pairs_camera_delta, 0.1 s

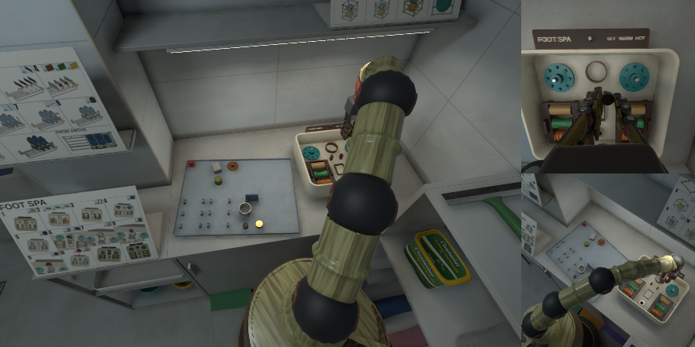R 381 -177 1065, -1 59 80, 98 -14 11, 20. Base. Camera 1738, 0 -59 -81

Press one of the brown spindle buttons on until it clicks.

position x=+51 y=-10 z=+18 rotation rx=+0.4 ry=+0.9 rz=+1.2 grip=-7
